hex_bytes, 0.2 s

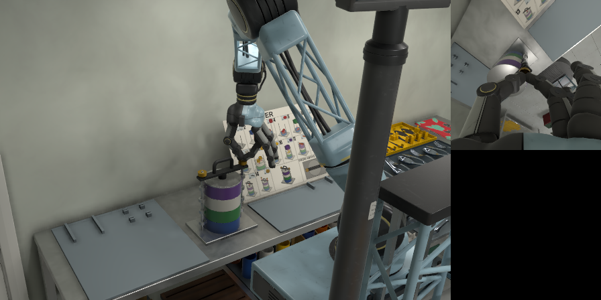R 76 723 1413, 0 100 -1, 97 0 -25, 0, tips 0 -11 175, 30 95 176, 0 6 177, -30 95 176. Base. Camera 972, 1 45 89, 100 -2 0

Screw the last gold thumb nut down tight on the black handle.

8037FE79B7FF7FE72AFFF800800800800800800800800800800800800800800800
